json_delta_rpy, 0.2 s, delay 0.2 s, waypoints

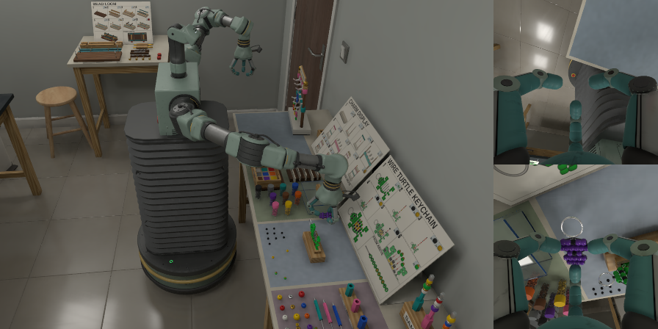R 541 -538 856, 0 0 -100, -75 -66 0, 40, tips 0 -30 132, 23 13 132, -23 13 132. L 328 317 1036, 0 0 -100, 76 -65 0, 40, tips 0 28 133, 24 -14 132, -24 -14 132. Base. Camera 103 -1515 1867, 11 79 -61, 99 -12 3

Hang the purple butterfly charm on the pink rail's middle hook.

{"right": {"position": {"x": -8.4, "y": -3.0, "z": 78.0}, "rotation": {"roll": -0.1, "pitch": 0.0, "yaw": 0.5}, "grip": 0.18, "thumb": {"thumb_x": 0.0, "thumb_y": 3.0, "thumb_z": -1.9}, "index": {"index_x": -1.2, "index_y": -2.8, "index_z": -1.0}, "middle": {"middle_x": 2.0, "middle_y": -2.0, "middle_z": -1.9}}, "left": {"position": {"x": -0.3, "y": 0.8, "z": -0.1}, "rotation": {"roll": 0.3, "pitch": 0.0, "yaw": 0.0}, "thumb": {"thumb_x": 0.0, "thumb_y": 0.7, "thumb_z": -0.7}, "index": {"index_x": 0.4, "index_y": -0.1, "index_z": 0.2}, "middle": {"middle_x": 0.4, "middle_y": -0.6, "middle_z": 0.1}}}
